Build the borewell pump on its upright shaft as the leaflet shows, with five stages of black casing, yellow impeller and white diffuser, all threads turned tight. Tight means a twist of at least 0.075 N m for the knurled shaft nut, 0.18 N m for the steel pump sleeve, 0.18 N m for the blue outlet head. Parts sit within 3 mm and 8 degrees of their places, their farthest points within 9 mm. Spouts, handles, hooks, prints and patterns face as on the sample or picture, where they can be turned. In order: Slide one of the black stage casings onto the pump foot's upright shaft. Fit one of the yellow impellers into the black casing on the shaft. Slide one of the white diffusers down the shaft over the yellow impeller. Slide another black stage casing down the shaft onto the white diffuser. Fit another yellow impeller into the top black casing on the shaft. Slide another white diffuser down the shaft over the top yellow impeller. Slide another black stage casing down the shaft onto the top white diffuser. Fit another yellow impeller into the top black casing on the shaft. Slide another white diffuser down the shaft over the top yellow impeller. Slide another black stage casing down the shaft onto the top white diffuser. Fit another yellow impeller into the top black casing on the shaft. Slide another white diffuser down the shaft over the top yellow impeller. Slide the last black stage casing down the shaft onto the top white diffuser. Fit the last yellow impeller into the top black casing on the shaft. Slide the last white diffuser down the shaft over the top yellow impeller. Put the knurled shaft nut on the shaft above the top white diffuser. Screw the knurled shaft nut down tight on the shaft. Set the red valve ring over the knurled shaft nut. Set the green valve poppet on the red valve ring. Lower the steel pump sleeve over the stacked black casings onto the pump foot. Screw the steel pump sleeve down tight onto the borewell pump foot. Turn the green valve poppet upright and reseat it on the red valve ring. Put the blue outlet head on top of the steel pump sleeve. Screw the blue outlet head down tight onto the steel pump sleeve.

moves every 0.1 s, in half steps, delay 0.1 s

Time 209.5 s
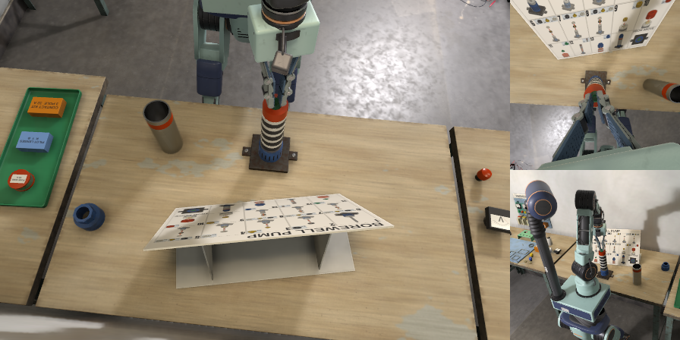C566 R515632349501600493402500479011e493513423

hold
R500500500500500500516
hold
hold
hold
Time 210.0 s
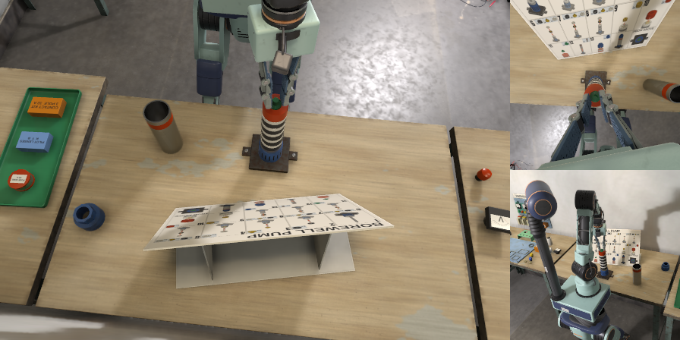C566 R515632349501600493402500479027e493513423

hold
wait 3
R492484501500492500500
R479470503500480500540
R456468505501472498540
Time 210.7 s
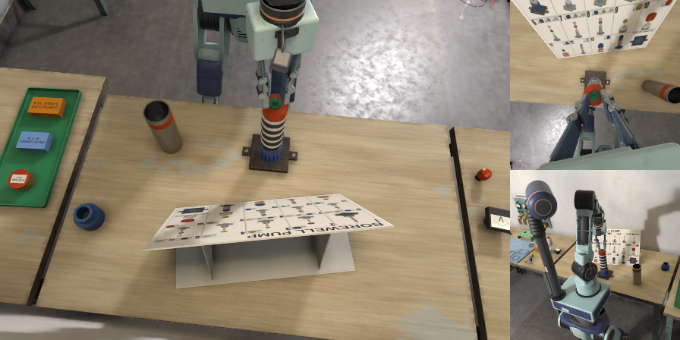C566 R513629349502600493404500472027e494512426

R440480507503466500540
R442492507502464501540
R455498507502464501540
R450506508503464503527
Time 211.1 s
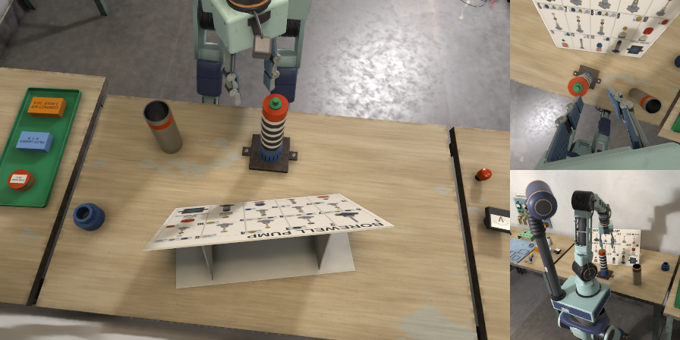C566 R501626351503600495414500448072e493512430

R431512508503464503500
R417520509502464501500
R413526511502464501500e464506491
R409532510503462503500
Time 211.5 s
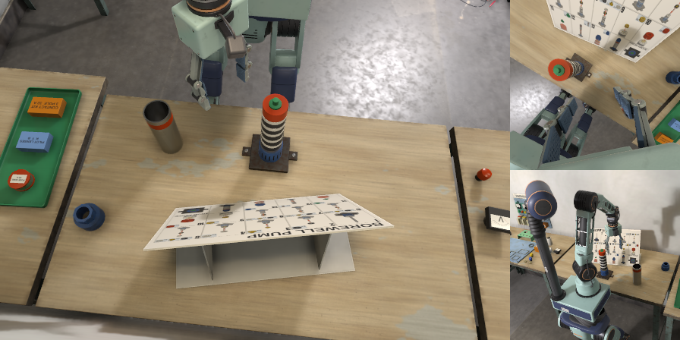C566 R484630353503600498432500427085e487512428

R409534510500464503500
R410538511500464503500
R415538512502464504500
R413538511502464504500
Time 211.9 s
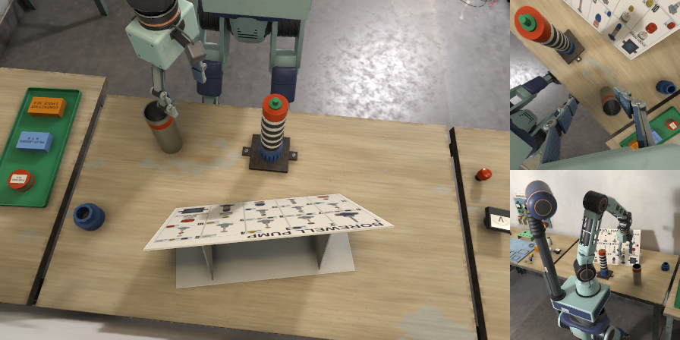C566 R465638355502600500455501411085e477515424

R419534510500464503500
R434528508500470503500
R451522506500476503500
R477510502
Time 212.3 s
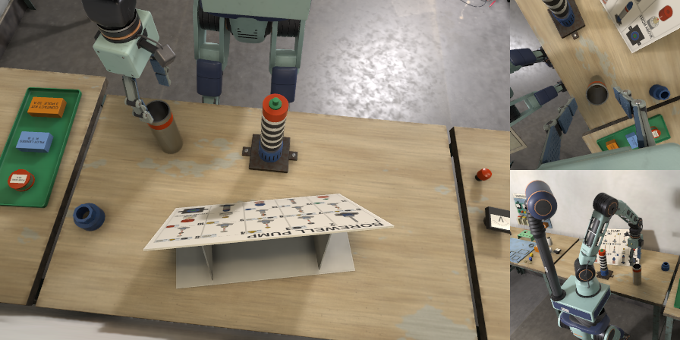C566 R450645357501600501476501403085e468519422

R494502501499496502500
R500498500
hold
hold
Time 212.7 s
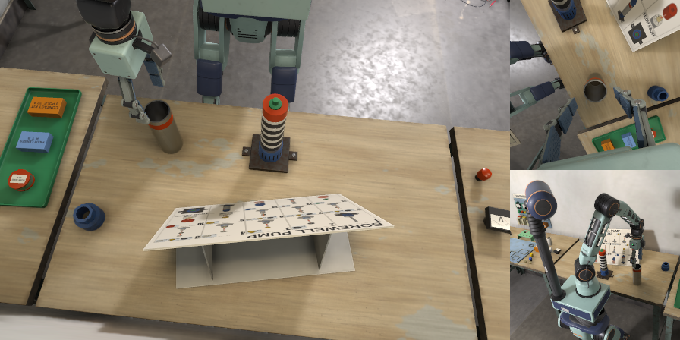C566 R449645357500600500478500402085e467519422

hold
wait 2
R501510498500486500489
R503518497500470500500
R503522497500464500500
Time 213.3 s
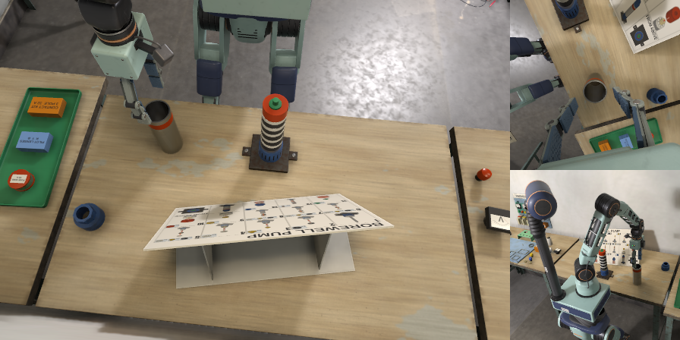C566 R450647356500600500489500401073e466520421

R503522500500464500500
R503526500500476500500
R500528500500488500500
R500532500500492500500
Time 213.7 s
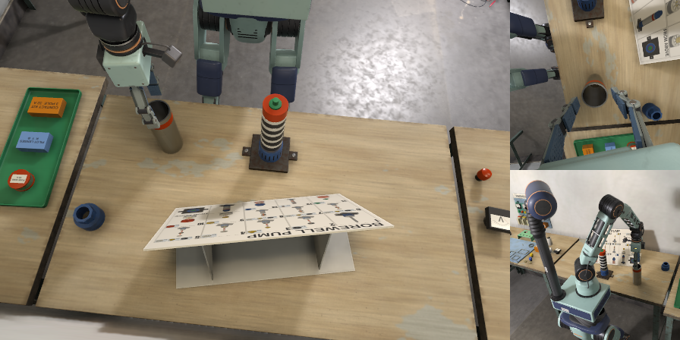C566 R450652356500600500507500400074e462522419

R500532500500494500500e481514489
R500532500500494500500e481514489
R500526500e486512489
R500516500499498502500
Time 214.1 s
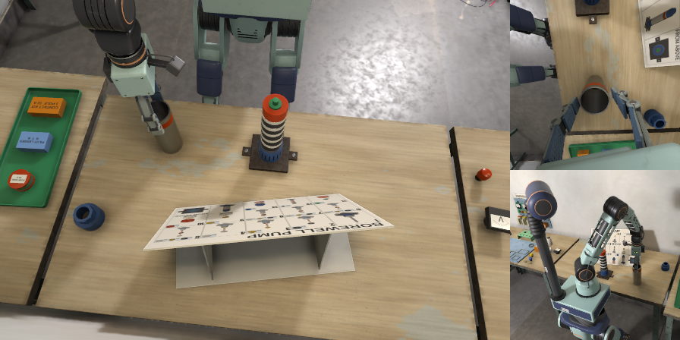C566 R450659356500600500512500401074e458525416

hold
hold
R500500500500500500481
R500500500
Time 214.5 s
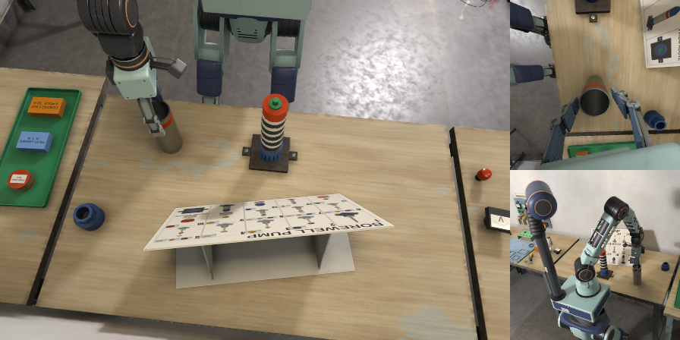C566 R450660356500600500512500401074e458525416

hold
hold
hold
hold
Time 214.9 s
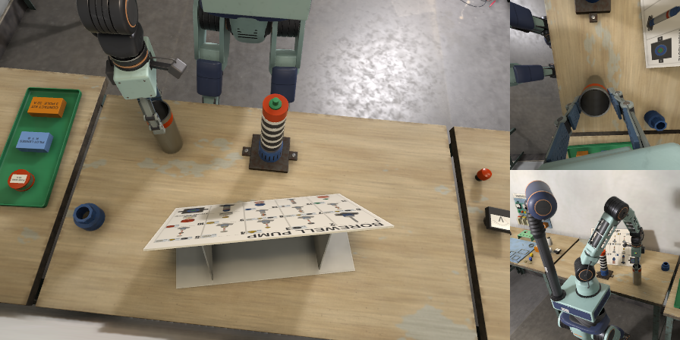C566 R450660356500600500512500401058e458525416

R498500499500500500495
hold
hold
R500500500
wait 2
R503478500500492500500
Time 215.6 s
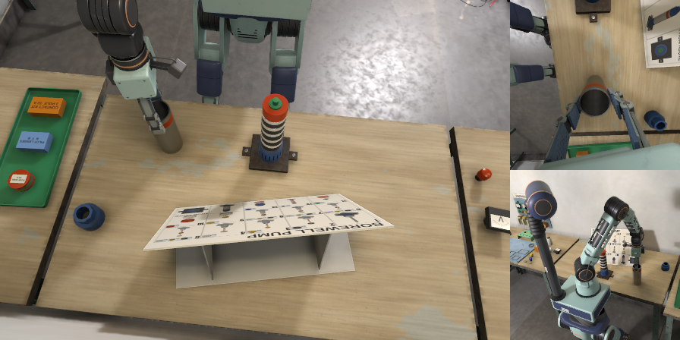C566 R450660356500600500512500401058e458525416

R510454498500484500500
R528430497500478500500
R545414496500476500500
R559410494500474500500
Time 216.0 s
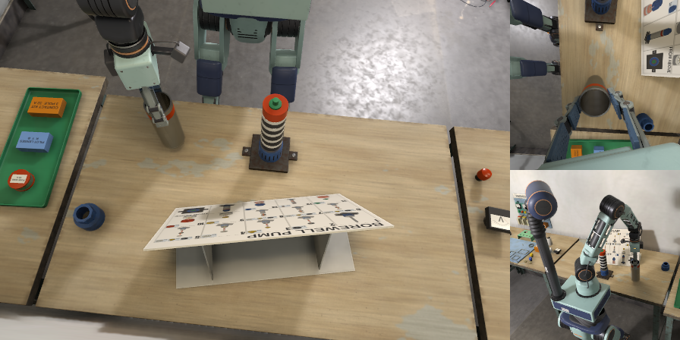C566 R455647356500600500527500404058e465520422

R565414494500472500500
R568418494500472500500
R568420494498472499500
R568420494500472497500
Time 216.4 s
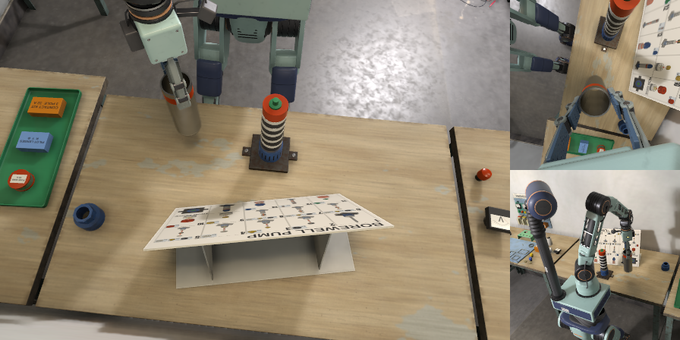C566 R470629355499600500546500411058e479514430

R569420495501472498500
R568422494500474500500
R569418492500472500500
R568418494500472500500
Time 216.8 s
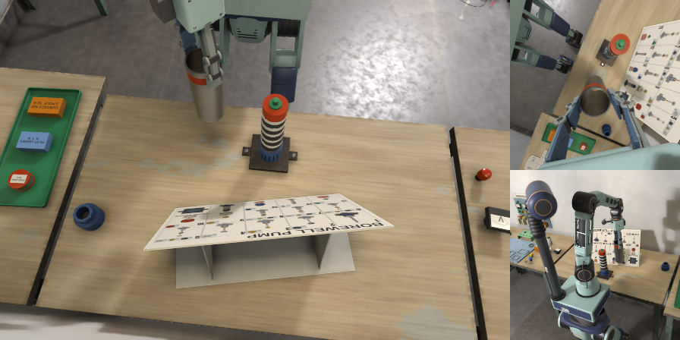C566 R485612353500600500564500423058e492511435

R568420494498472499500
R572424495498474499500
R575432494500474500500
R582454492500472500500
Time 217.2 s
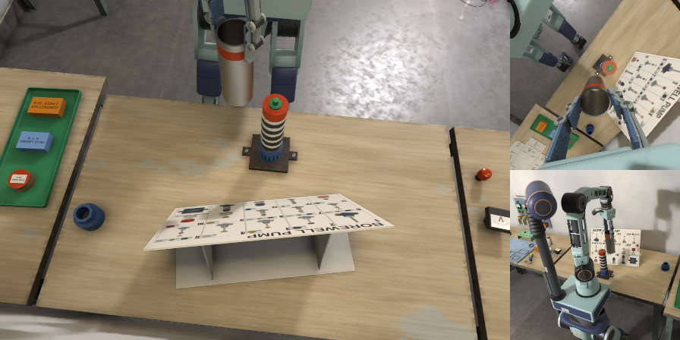C566 R500596352499600500578500437058e501510439

R583482491500472500500
R568508494501478498500
R545522496500484497500
R523518498500490497500
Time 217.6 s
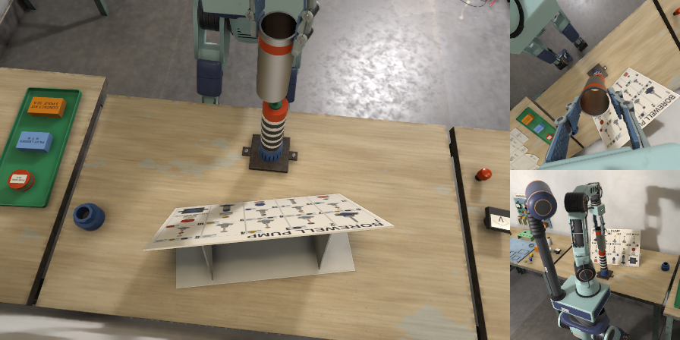C566 R515597351500600500588500452058e497511436

R506504499
hold
hold
hold
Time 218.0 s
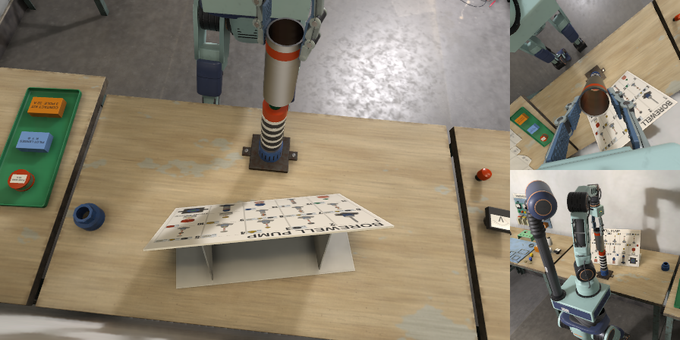C566 R516598351500600500588500453058e497511435

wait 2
R495508493e479502488
R492520488e464504478
R493522489
R498516496
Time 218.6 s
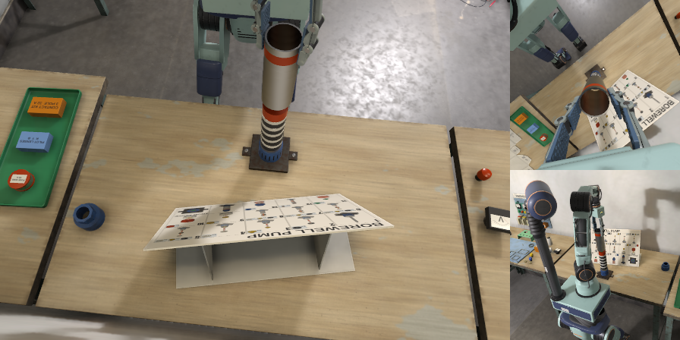C566 R514601349500600500588500453058e491511431

R502510501
R499506502
R498506499
R500506500
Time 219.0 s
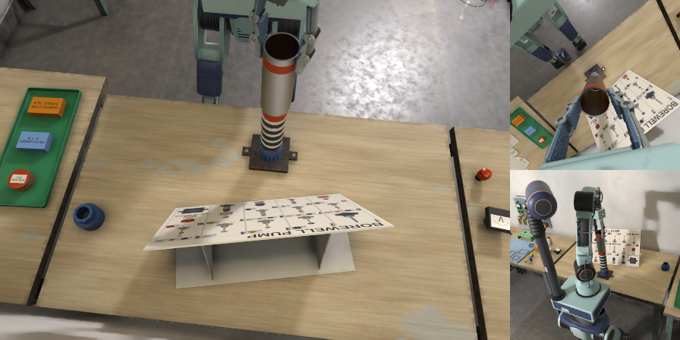C566 R515604349500600500588500453058e490512430

hold
hold
hold
R500500497500454500500
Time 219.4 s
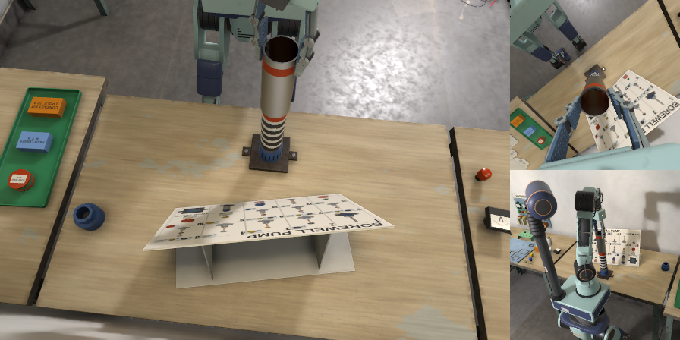C566 R515605349500600500588500453058e490512430

R498502496500416500500
R498500496500438500500
hold
R502496501
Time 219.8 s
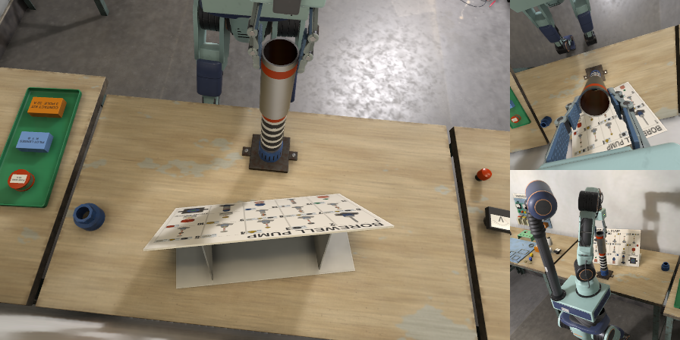C566 R514605348500600500600500493058e486512428

hold
R500498500500508500500
R500502500500546500500
R499508502500588500500
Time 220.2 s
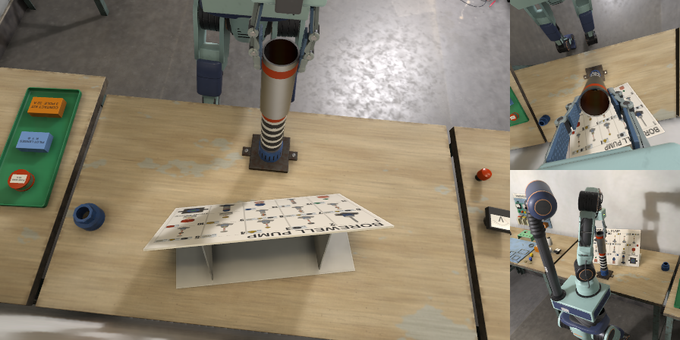C566 R514605348500600500599500487058e487512429

R500510503499608502500
R499510502499610502500
R500510503500608500500
R499510502500610500500
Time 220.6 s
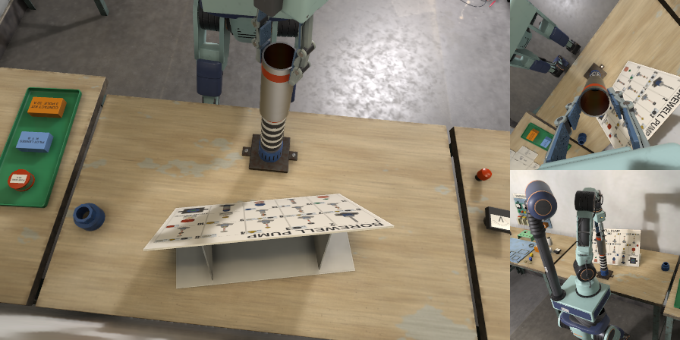C566 R514608349500600500560500420058e491512429

R500510500500610500500
R500510503500610500500
R500510503500610500500
R502514501499608502500
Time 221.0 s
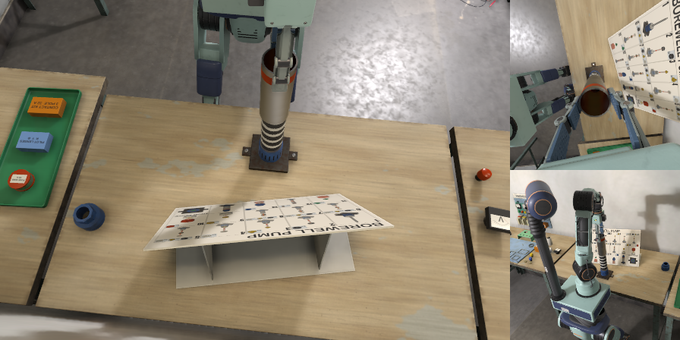C566 R514610349500600500482500402058e493512429

R502520501500610503500
R503524503502610501500
R505530504500610500500
R506536502500610500500
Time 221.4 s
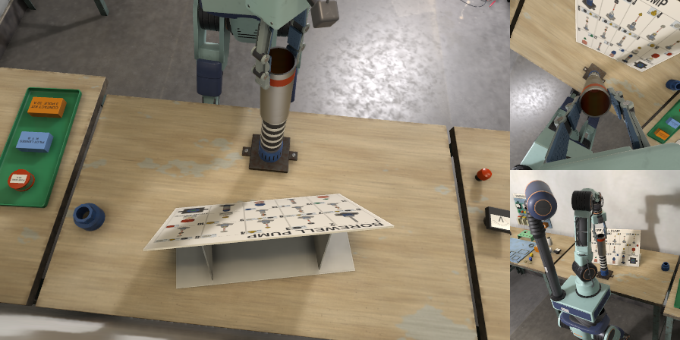C566 R514611349500600500416500446059e495511429

R506536499500614500500
R505536497502614501500
R503526497502610501500
R502516501500610500500
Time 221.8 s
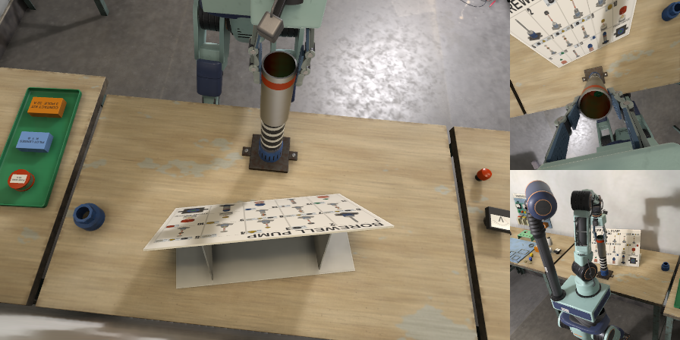C566 R515617349499600500404499526058e495512427

R502508501498612499500e495500493
R501508498500612500500e495502493
R500510497500610500500
R501508498500608500500
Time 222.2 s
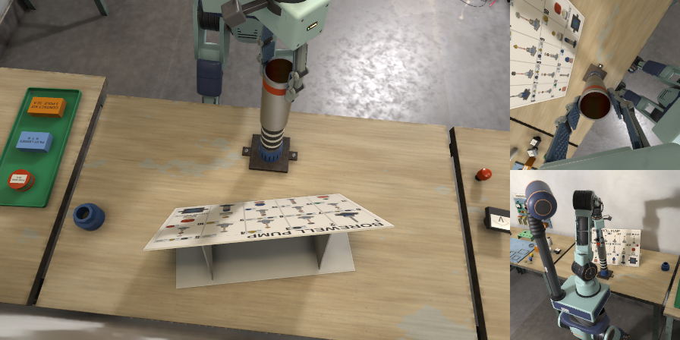C566 R515620349500600500455500589058e494513425

R500510500500610500500
R500510500499610502500
R501510498499610502500
R501508498499604502500
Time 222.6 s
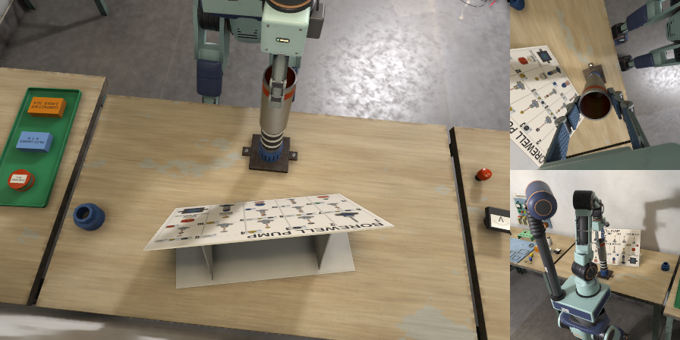C566 R515623349500600500536500593058e496513424

R498504499500562500500
R497500500500522500500
R500496500498504499500
R500496500
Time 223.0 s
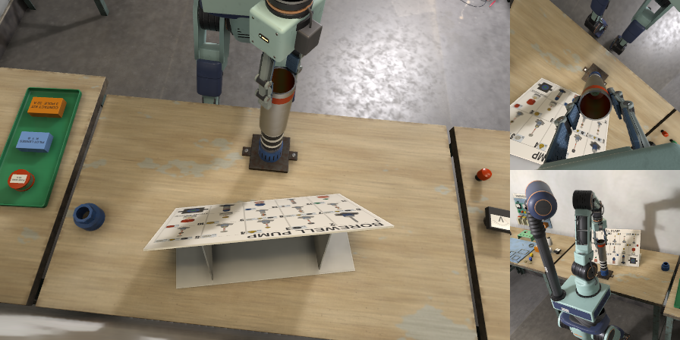C566 R515624348500600500568500573058e496513424

R500496500500500500500
hold
R500498500500494500500
R502502501500454500500
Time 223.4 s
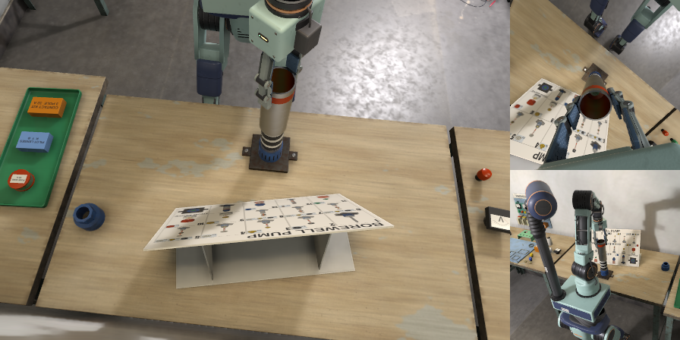C566 R515624348500600500568500573058e496513424

R500506503500412500500
R500508503500394500500
R499506502500400500500e485502493
R500502500500438500500
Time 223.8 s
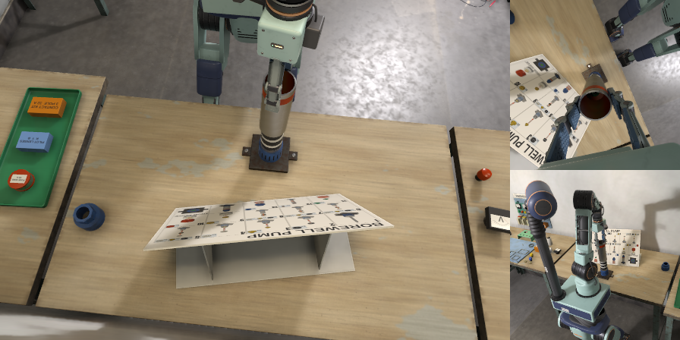C566 R515626349500600500511500599058e494513422

R500498500500478500500
hold
hold
R499504502500456500500
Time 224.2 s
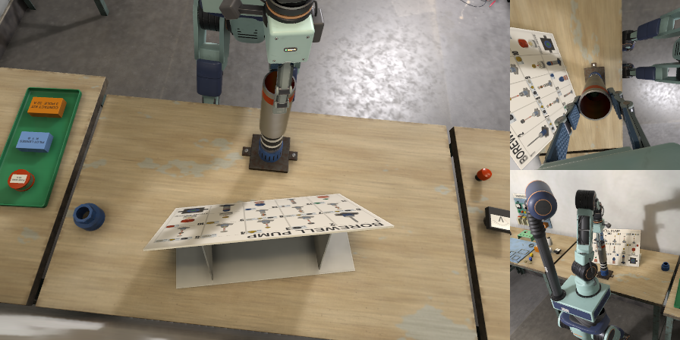C566 R515627349499600500493500600058e493513422

R499510502501408498500
R499512502501392498500
R499512502500392500500
R499514502500390500500
